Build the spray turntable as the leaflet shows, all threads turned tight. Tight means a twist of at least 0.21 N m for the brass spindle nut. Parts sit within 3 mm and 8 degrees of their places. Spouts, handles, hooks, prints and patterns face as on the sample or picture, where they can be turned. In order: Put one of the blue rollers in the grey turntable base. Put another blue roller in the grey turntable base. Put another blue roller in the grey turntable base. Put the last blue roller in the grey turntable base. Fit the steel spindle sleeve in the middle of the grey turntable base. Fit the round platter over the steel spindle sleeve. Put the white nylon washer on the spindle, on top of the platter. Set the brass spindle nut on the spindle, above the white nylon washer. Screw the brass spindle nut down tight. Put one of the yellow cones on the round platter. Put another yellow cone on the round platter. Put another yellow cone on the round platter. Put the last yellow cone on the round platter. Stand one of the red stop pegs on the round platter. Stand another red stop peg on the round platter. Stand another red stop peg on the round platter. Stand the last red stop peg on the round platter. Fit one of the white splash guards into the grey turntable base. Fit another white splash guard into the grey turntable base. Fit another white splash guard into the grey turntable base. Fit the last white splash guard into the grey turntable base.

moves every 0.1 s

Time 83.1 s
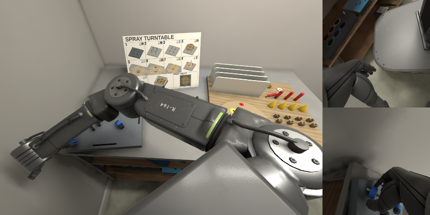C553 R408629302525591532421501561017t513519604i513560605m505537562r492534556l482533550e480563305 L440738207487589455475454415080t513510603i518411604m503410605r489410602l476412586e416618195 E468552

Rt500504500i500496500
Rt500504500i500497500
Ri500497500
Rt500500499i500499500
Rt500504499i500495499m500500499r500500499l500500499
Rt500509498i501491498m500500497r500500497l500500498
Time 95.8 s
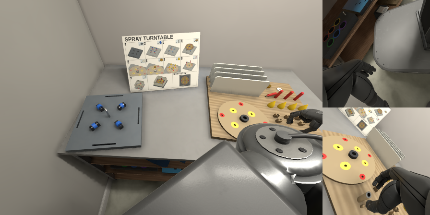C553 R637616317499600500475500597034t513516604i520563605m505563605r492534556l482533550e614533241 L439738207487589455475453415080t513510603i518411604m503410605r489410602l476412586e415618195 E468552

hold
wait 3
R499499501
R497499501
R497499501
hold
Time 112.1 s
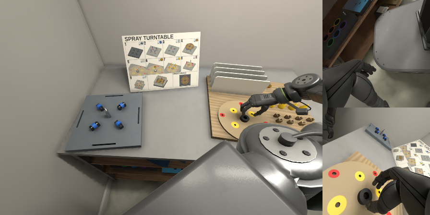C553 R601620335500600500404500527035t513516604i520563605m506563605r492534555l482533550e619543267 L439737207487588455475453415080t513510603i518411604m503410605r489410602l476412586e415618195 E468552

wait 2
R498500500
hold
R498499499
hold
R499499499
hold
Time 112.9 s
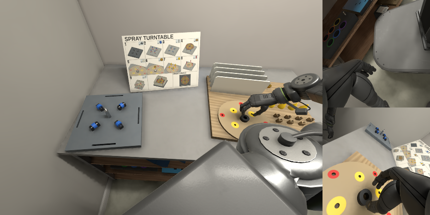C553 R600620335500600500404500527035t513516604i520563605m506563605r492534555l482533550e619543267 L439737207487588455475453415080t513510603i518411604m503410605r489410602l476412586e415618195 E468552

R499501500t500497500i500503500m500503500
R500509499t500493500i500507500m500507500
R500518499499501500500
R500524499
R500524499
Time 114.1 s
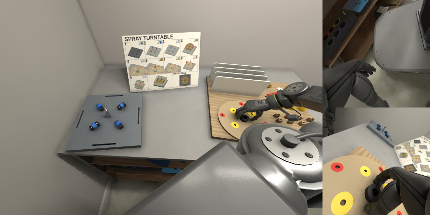C553 R600629335500600500404500527047t513509604i520569605m506570605r492534555l482533550e619546270 L439737207487588455475453415080t513510603i518411604m503410605r489410602l476412586e415618195 E468552

Ri500495500
Rt500504500i500495500m500495500
Rt500504500i500495500m500495500
Ri500495500
Rt500503500i500495500m500496500
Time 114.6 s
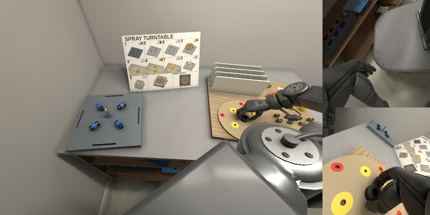C553 R600629335500600500404500527033t513516604i520562605m506562605r492534555l482533550e619546270 L439737207487588455475453415080t513510603i518411604m503410605r489410602l476412586e415618195 E468552

Rt500499500i500499500m499500500
Rt500509499i499496499m500497499
Rt501518496i499493498m500493498r500500498l501500498
R499498500t502524493i499489497m500489496
R499493500r500500497
R496486500t502523493i499487497m499488496l501500498
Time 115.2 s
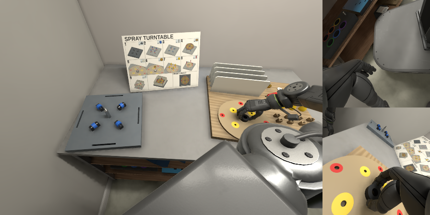C553 R600629335500600499404500527029t513518604i520560605m505561605r492534553l482533548e619546269 L439737207487588455475453415080t513510603i518411604m503410605r489410602l476412586e415618195 E468552

R484480499500499500500t502522494r500500498
R469476500500498500500r500500498l500500498
R453476500500497500500
R440478501500496500500t502523493i498489497r500500498l500500498
R433480501500496501500
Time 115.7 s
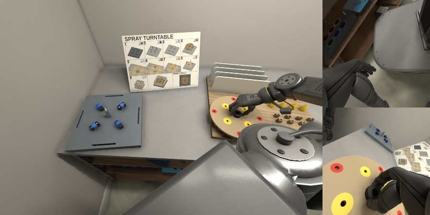C553 R585620335501600499403501524029t513518604i520560605m504560605r492533550l482533545e619541269 L439737207487588455475453415080t513510603i518411604m503410605r489410602l476412586e415618195 E468552

R429482501500496501500r500501498l500501498
R428484500500496501500
R427485500500496501500
R427486500501496501500
R427487501501496501500t501523493r500501499l500501499
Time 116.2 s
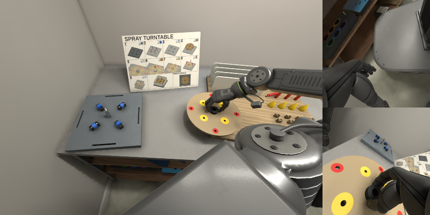C553 R556614336501600499402501519029t513518604i520560605m504560605r492534548l482534543e617538278 L439737207487588455475453415080t513510603i518411604m503410605r489410602l476412586e415618195 E468552

R427487501501496501500
R427487501500496501500
R426487500500496501500
R426488500500496501500r499501499
R426488500501496501500
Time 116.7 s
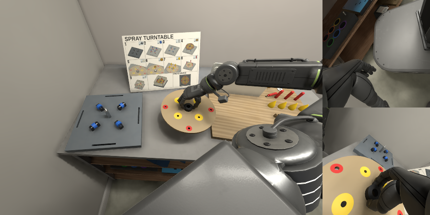C553 R527610336501600499401501512029t512518604i520560605m504560605r491536547l482535543e611543297 L439737207487588455475453415080t513510603i518411604m503410605r489410602l476412586e415618195 E468552

R427488501501496501500
R427488501501496501500
R427488501500497501500
R427489501500497501500e446539551
R428490500501496501500
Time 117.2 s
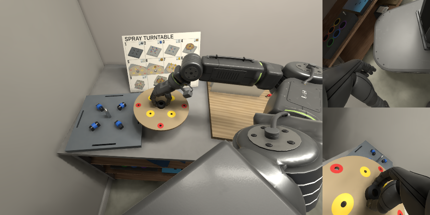C553 R497606336500600499400500507029t512518604i520560605m504560605r491536547l482535543e595561319 L439738207487588455475453415080t513510603i518411604m503410605r489410602l476412586e415618194 E468552

R428490500501496501500
R428491500501496500500
R427492500501496500500
R427493500501496500500
R427495500500496501500
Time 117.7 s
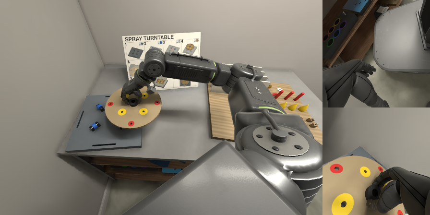C553 R468604336501600499400501501029t512518604i520560605m504560605r491536547l482535543e567572333 L440738207487588455475453415080t513510603i518411604m503410605r489410602l476412586e416618194 E468552

R428497500500496501500e427506514
R428501500501496501500e428502509
R431505500501496500500
R444512500501496500500
R459517500
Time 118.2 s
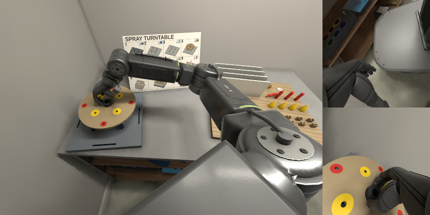C553 R442605336501600499400501496029t512518604i520560605m504560605r491536547l482535543e538574336 L440738207487588455475453415080t513510603i518411604m503410605r489410602l476412586e416618194 E468552

R477514500
hold
hold
hold
hold
hold
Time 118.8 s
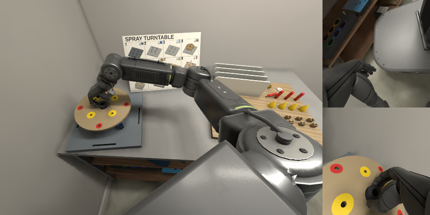C553 R436609336500600499400500495029t512518604i520560605m504560605r491536547l482535543e533575335 L440738207487588455475453415080t513510603i518411604m503410605r489410602l476412586e416618194 E468552

hold
hold
R503498499
hold
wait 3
R501500499500501501500
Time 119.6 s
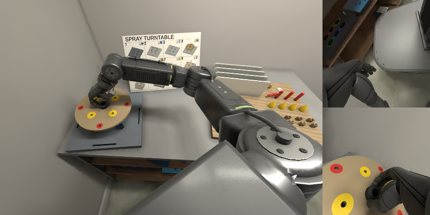C553 R437609336500600499400500495029t512518604i520560605m504560605r491536547l482535543e533575335 L440738207487589455475453415080t513510603i518411604m503410605r489410602l476412586e416618194 E468552

R501502499499502501500
R501506499
R501508499
R501510499500501500500
R501510499
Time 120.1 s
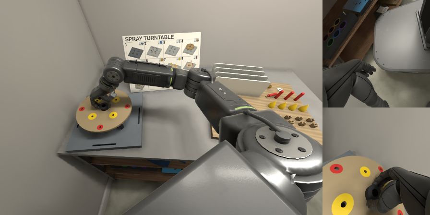C553 R437612336500600499400500497029t512518604i520560605m504560605r491536547l482535543e534577335 L440738207487589455475453415080t513510603i518411604m503410605r489410602l476412586e416618194 E468552

R501508499
R501506499
hold
R501501499
hold
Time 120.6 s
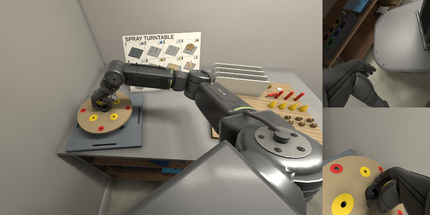C553 R437615336500600499400500497029t512518604i520560605m504560605r491536547l482535543e534578334 L440738207487589455475453415080t513510603i518411604m503410605r489410602l476412586e416618194 E468552

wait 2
R501499500
R501500500500500499500
hold
R501501499t503523493i498488497m501489497
R501502499
R501502499
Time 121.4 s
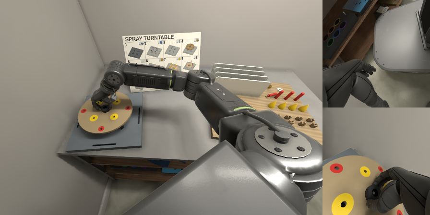C553 R437615336501600499400501497029t513518604i519560605m505560605r491536547l482535543e534579334 L440738207487589455475453415080t513510603i518411604m503410605r489410602l476412586e416618194 E468552

R501501499
hold
hold
hold
R501500499501494501500
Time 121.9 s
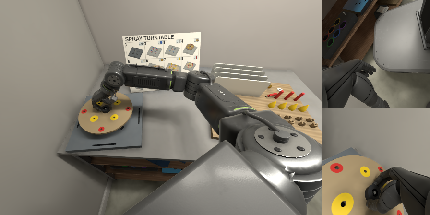C553 R437616336501600499400501497029t513518604i519560605m505560605r491536547l482535543e534579334 L440738207487589455475453415080t513510603i518411604m503410605r489410602l476412586e416618194 E468552

R501501499502490502500
R501503499502496502500
R501503499501507501500
R501504499501513500500
R501504499500513500500
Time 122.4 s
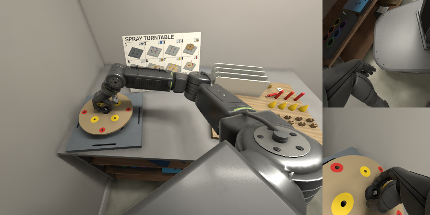C553 R437618336499600501400499498029t513518604i519560605m505560605r491536547l482535543e534580334 L440738207487589455475453415080t513510603i518411604m503410605r489410602l476412586e416618194 E468552

R501506499500505500500
R501507499500498501500
R501507500500495500500
R501505500500495500500
hold
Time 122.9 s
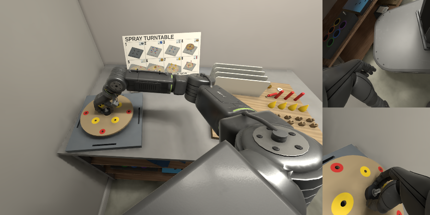C553 R437621336499600500400499499029t513518604i519560605m505560605r491536547l482535543e534581333 L440738207487588455475453415080t513510603i518411604m503410605r489410602l476412586e416618194 E468552

R501500499
hold
hold
hold
R501500499t501518495i499491498m500491497
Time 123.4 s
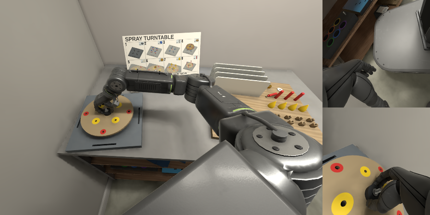C553 R437621336499600500400499498029t513518604i519560605m505560605r491536547l482535543e534582333 L440738207487589455475453415080t513510603i518411604m503410605r489410602l476412586e416618194 E468552

Rt500506499i500497499m500497499
Rt500499500i500501500m500501500
Rt500499500i500501500m500501500
Rt500499500i500502500m500502500
Rt500498500i500502500m500502500
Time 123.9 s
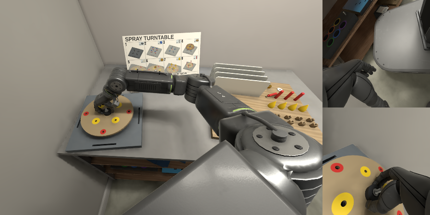C553 R437621336499600500400499498034t513515604i520562605m505563605r491536547l482535543e534582333 L440738207487589455475453415080t513510603i518411604m503410605r489410602l476412586e416618195 E468552

Rt500494500i500506500m500506500r500499501l500500501
Rt500492500i500506500m500506500
Rt500495500r500499505l501498504
Rr500499504l501497504
R501498500l501499504
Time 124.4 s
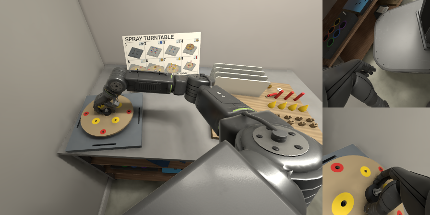C553 R437621336499600500400499498047t513509604i520568605m505569605r491534551l482533547e534582333 L440738207487589455475453415080t513510603i518411604m503410605r489410602l476412586e416618194 E468552

R501489499t500501500r501499503l500500503
R501479499
R501472499r500499502
R501472499r500500502l500500501
R501480500e498488504
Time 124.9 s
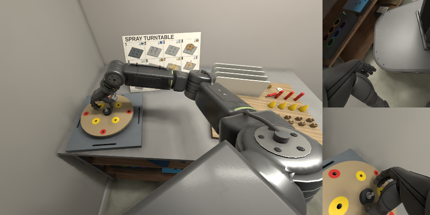C553 R437614336499600500400499498046t513510604i520568605m505569605r492533554l482533549e534579334 L440738207487589455475453415080t513510603i518411604m503410605r489410602l476412586e416618194 E468552

hold
hold
R501498499
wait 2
Rt500499500i500502500
Rt500495501i499507501m499490496
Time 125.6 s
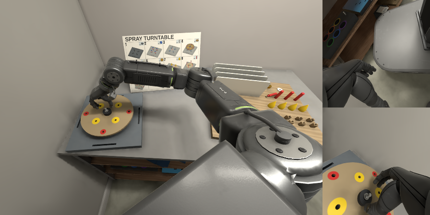C553 R437611336499600500400499498046t513510604i520569605m505569605r492533555l482533550e534577335 L440738207487589455475453415080t513510603i518411604m503410605r489410602l476412586e416618194 E468552

Rt500488501i496514501m499475483
Rt500483499i495516499m500470467
Rt500485498i494512497m501480464
Rm501492479
Ri498503499m500498492
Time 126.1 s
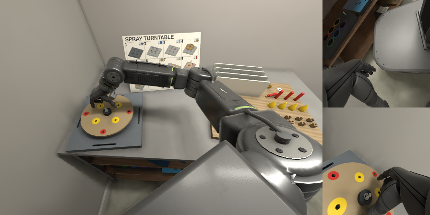C553 R437611336499600500400499498059t513490603i513588604m505537567r492533555l482533550e534577335 L440738207487589455475453415080t513510603i518411604m503410605r489410602l476412586e416618194 E468552

Rm500500496
hold
R507497502500502500500t500505501i500490499
R519493506500505500500t500509500i500488497
R536491511500510500500t500512495i500489493
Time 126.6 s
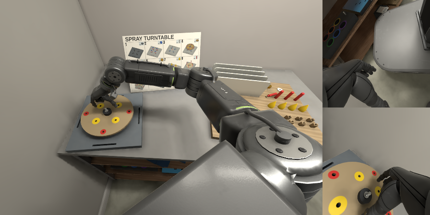C553 R439611337499600500400499500051t513494604i513579603m505537563r492533555l482533550e536576335 L440738207487589455475453415080t513510603i518411604m503410605r489410602l476412586e416618194 E468552

R552491517500515500500t500513489i500490488
R564492520500519500500t500511488i500489491
R569494522500521500500t501511491i501491494
R571495523500522500500t500502499i500499500m500500499
R571496523500522499500t500507498i501495498m500500498r500501498l501500499
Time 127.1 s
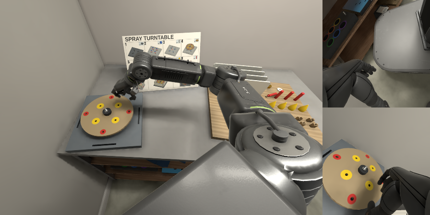C553 R462608345499600501403499524027t513512592i513565592m505537563r492533555l482533550e559574335 L440738207487588455475453415080t513510603i518411604m503410605r489410602l476412586e416618194 E468552

R572497523500522499500t500503499i500499500m500500499r499500500l500500501e563483482
R572498522500522499500t500507497i501494498r499500500l501500500e561480478
R572498523500522500500t500500499i500500501m500500501r500500501l500500501
R571497523499521500500t500501499i500497499
R571498523499521499500t500498501i499502501
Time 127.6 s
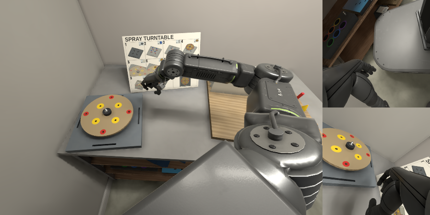C553 R491607356499600501415499553020t513516590i514562591m505537562r492534555l482533550e584567326 L440738207487588455475453415080t513510603i518411604m503410605r489410602l476412586e416619195 E468552

R570497522500521499500i500502500
R565497521500520499500t500499500
R555498517500517499500
R539498512500512500500
R522499506500507500500
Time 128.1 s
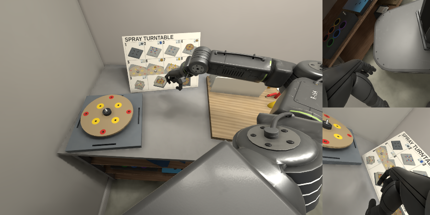C553 R514607364499600500430499572022t513515590i514564591m505537562r492534555l482533550e599558315 L439738207487588455475453415080t513510603i518411604m503410605r489410602l476412586e416619195 E468552

hold
R503499500
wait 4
R499499498
hold
hold
hold
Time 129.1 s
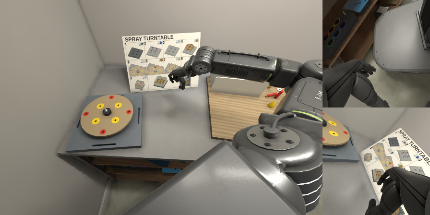C553 R517607365499600500434499575022t513515590i514564591m505537562r492534555l482533550e600557314 L439738207487588455475453415080t513510603i518411604m503410605r489410602l476412586e416619195 E468552

B499499500
B495492500
B486480500
B478468500
B472461500
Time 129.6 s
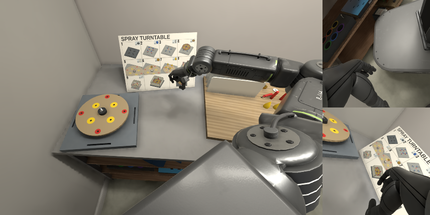C553 R519606365500600500434500575022t513515590i514564591m505537562r492534555l482533550e606556313 L441738207488589455474454415080t513510603i518411604m503410605r489410602l476412586e421618194 E468552

B470458499
B472461499
B479470500
B488483500
hold
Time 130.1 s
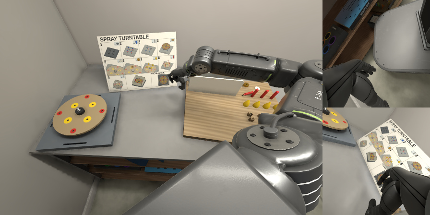C553 R516607365499600500433499575022t513515590i514564591m505537562r492534555l482533550e599557314 L438738207486588455475453415080t513510603i518411604m503410605r489410602l476412586e414619195 E468552

hold
hold
hold
hold
hold
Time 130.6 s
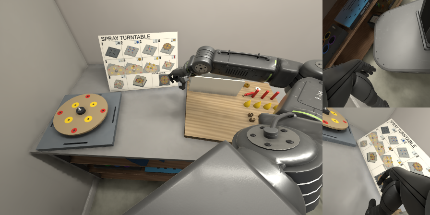C553 R518607365499600500434499575022t513515590i514564591m505537562r492534555l482533550e600557314 L439738207487588455475453415080t513510603i518411604m503410605r489410602l476412586e416619195 E468552

hold
hold
hold
hold
hold
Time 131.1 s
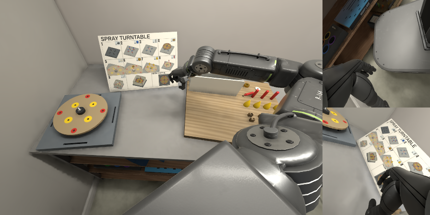C553 R517607365499600500433499575022t513515590i514564591m505537562r492534555l482533550e601557314 L440738207487588455475453415080t513510603i518411604m503410605r489410602l476412586e416619195 E468552

R511493498500504500500
R524487497500508500500
R542485496500514500500
R557487495500519500500
R566491496500522500500
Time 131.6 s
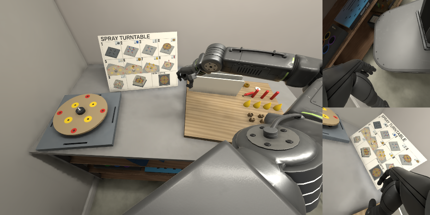C553 R529603364499600500444499583022t513515590i514564591m505537562r492534555l482533550e606550306 L439738207487588455475453415080t513510603i518411604m503410605r489410602l476412586e416619195 E468552

R570494498500523500500
R571497500500523499500
R572498503500523499500
R572499505500523499500e510480465
R571499507500523500500
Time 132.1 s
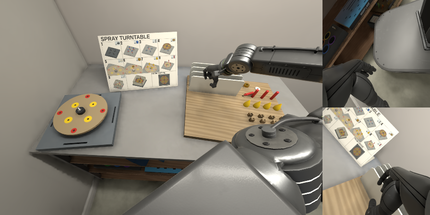C553 R557602366500600500473499596022t513515590i514564591m505537562r492534555l482533550e613537290 L439738207487588455475453415080t513510603i518411604m503410605r489410602l476412586e416619195 E468552

R571499509500522500500
R571500510500522499500
R571501512500522499500
R570502514500522499500
R569503516500521499500
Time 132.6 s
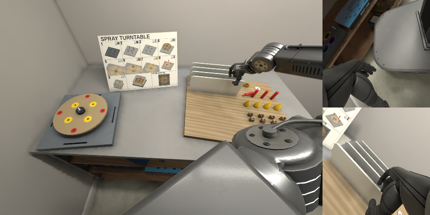C553 R586602371499600500504500600022t513515590i514564591m505537562r492534555l482533550e615533283 L439738207487588455475453415080t513510603i518411604m503410605r489410602l476412586e416619195 E468552

R569505517500521499500
R569507518500520499500
R568509520500520499500
R567511521500519499500
R565515522500519499500
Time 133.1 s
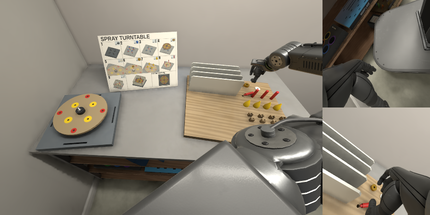C553 R614605379499600500532501595022t513515590i514564591m505537562r492534555l482533550e614536287 L439738207487588455475453415080t513510603i518411604m503410605r489410602l476412586e415619195 E468552

R563520523500519499500
R561525524501518499500
R556533522501516499500
R549540520500514499500
R534541515500510498500
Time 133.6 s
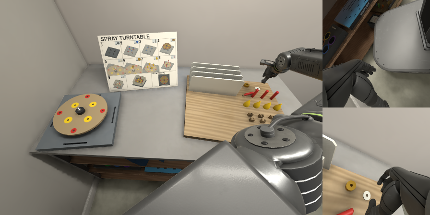C553 R638617389499600500554501584022t513515590i514564591m505537562r492534555l482533550e610547300 L439738207487588455475453415080t513510603i518411604m503410605r489410602l476412586e415618195 E468552

R520538509500507498500
R509526504
hold
hold
hold
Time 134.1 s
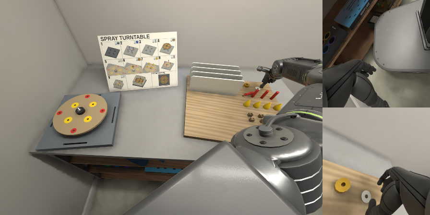C553 R644627391500600500559500581022t513515590i514564591m505537562r492534555l482533550e605555307 L439738207487588455475453415080t513510603i518411604m503410605r489410602l476412586e415618195 E468552

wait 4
R499500499
hold
hold
R499499499
hold
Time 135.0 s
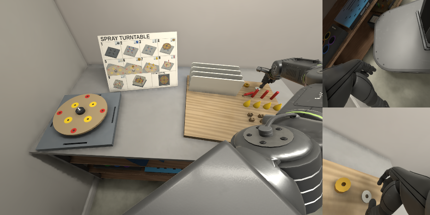C553 R644627391500600500559500581022t513515590i514564591m505537562r492534555l482533550e605555307 L439738207487588455475453415080t513510603i518411604m503410605r489410602l476412586e415618195 E468552

hold
hold
R499508499
R499517498501499501500
R499523498
R499522498
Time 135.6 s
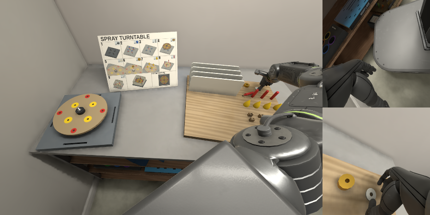C553 R644633391499600500558500581022t513515590i514564591m505537562r492534555l482533550e604557309 L439738207487588455475453415080t513510603i518411604m503410605r489410602l476412586e415618195 E468552

R500515498
hold
R500502499
hold
hold
